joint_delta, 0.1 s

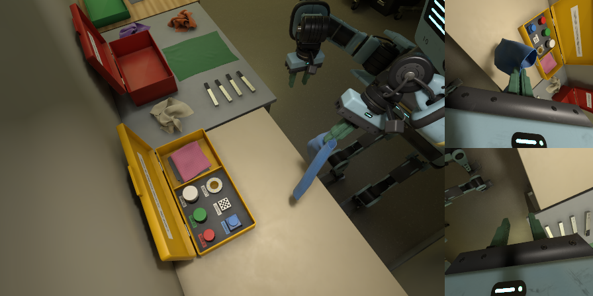R joints 153 64 -85 115 115 -111 -19, 418 -317 1001, -1 1 -100, 97 -26 -1, 40. L joints 159 5 -82 74 91 -96 116, 561 -34 1124, 51 -5 -86, 61 -68 40, 2. Torso joints 270. Base. Camera 928 125 1651, -19 -45 -87, -88 46 -5

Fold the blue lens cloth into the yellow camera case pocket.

L505501501508490499597498 B500500500
